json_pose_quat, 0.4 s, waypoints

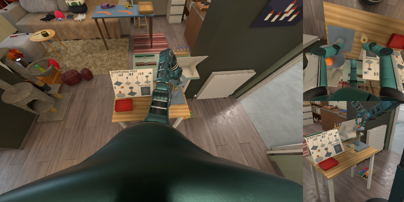R 587 -180 363, 0 0 -100, 30 95 0, 55, tips 0 -36 153, 30 18 153, -31 18 153. Base. Camera 96 -3 971, 50 -2 -87, -4 -100 0
{"arm": {"position": [0.587, -0.180, 0.363], "rotation": [0.002, -0.151, -0.988, 0.001], "gripper": 0.055, "thumb": [0.000, -0.036, 0.153], "index": [0.030, 0.018, 0.153], "middle": [-0.031, 0.018, 0.153]}, "base": [0.000, 0.000, 0.000]}

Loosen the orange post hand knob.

{"arm": {"position": [0.588, -0.180, 0.363], "gripper": 0.056, "thumb": [0.000, -0.037, 0.153], "index": [0.032, 0.018, 0.153], "middle": [-0.032, 0.018, 0.153]}, "base": [0.048, -0.001, -0.049]}
